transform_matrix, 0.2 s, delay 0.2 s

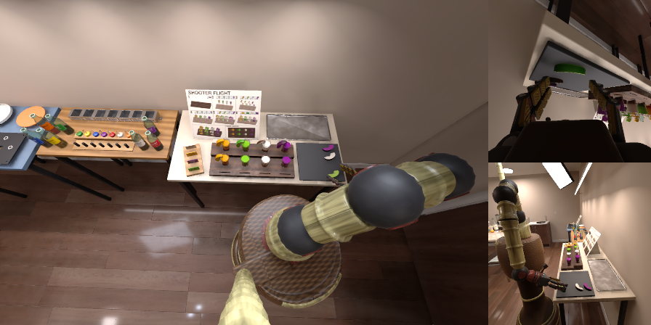R 223 -466 59, 79 4 -62, -17 98 -14, 86. Camera 29 161 1035, 41 -16 -90, -37 -93 0
matrix: -0.594 -0.167 0.787 0.223 -0.216 0.975 0.044 -0.466 -0.775 -0.144 -0.615 0.059; gripper: 0.086

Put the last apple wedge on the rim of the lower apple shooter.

matrix: -0.593 -0.166 0.788 0.224 -0.216 0.975 0.044 -0.465 -0.775 -0.144 -0.615 0.050
